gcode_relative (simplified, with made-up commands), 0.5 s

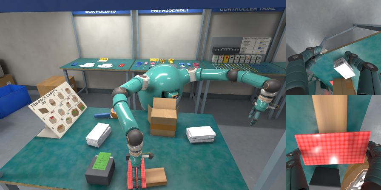R 620 -452 64, 1 0 -100, 96 -28 1, 126, tips 0 -89 137, 12 88 138, -12 87 138. L 635 285 202, -9 -5 -99, 58 -82 -1, 59, tips 0 39 146, 12 -38 147, -12 -38 147. Base. Camera 1092 -585 765, -83 30 -46, 35 94 -1

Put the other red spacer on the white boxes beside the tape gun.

T1 G91 G1 X-0.2 Y0.2 Z6.2
T2 G91 G1 X0.0 Y0.0 Z0.0 A0.0 B0.0 C0.0 S59.0
M100 (base) -2.5 2.6 -0.1
